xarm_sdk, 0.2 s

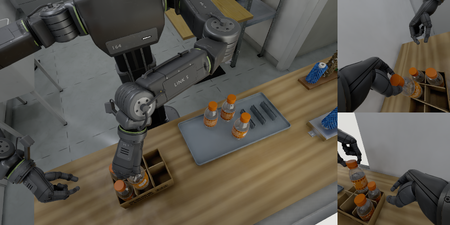R 534 -303 1078, -3 64 -77, 100 5 0, 6, tips 13 26 104, 13 52 105, 5 37 62, -8 34 56, -18 33 50. L 565 -139 1119, -1 0 -100, -75 66 1, 16, tips 12 -19 105, 12 -58 105, 5 -38 55, -9 -35 49, -18 -34 44. Base. Camera 766 -58 1610, -55 13 -83, 35 93 -9
right.set_servo_cartesian([534.3, -302.9, 1078.2, 179.7, -40.0, 93.0])
right.set_gripper_position(61)
right.move_thumb(12.7, 26.1, 104.3)
right.move_index(12.9, 52.4, 105.5)
right.move_middle(4.8, 36.6, 62.2)
right.move_ring(-8.1, 33.8, 55.6)
right.move_little(-17.6, 32.8, 50.1)
left.set_servo_cartesian([565.2, -138.6, 1118.8, 179.6, -0.5, -131.5])
left.set_gripper_position(170)
left.move_thumb(12.2, -19.3, 104.7)
left.move_index(12.3, -58.3, 105.1)
left.move_middle(5.1, -37.6, 55.2)
left.move_ring(-8.8, -34.8, 48.9)
left.move_little(-18.5, -34.3, 44.1)
base.move(0.0, 0.0, 0.0)

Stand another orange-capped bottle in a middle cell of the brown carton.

right.set_servo_cartesian([534.4, -303.0, 1078.2, 179.7, -40.0, 93.1])
right.set_gripper_position(65)
right.move_thumb(12.7, 25.6, 104.6)
right.move_index(12.7, 52.3, 105.4)
right.move_middle(4.7, 36.7, 62.3)
right.move_ring(-8.1, 34.0, 55.0)
right.move_little(-17.4, 32.8, 50.2)
left.set_servo_cartesian([565.1, -138.1, 1111.9, 179.4, -0.7, -131.5])
left.set_gripper_position(8)
left.move_thumb(12.8, -26.1, 103.3)
left.move_index(13.8, -52.0, 104.4)
left.move_middle(5.1, -37.7, 55.3)
left.move_ring(-8.9, -34.9, 48.8)
left.move_little(-18.2, -34.3, 43.9)
base.move(0.0, -0.1, 0.0)
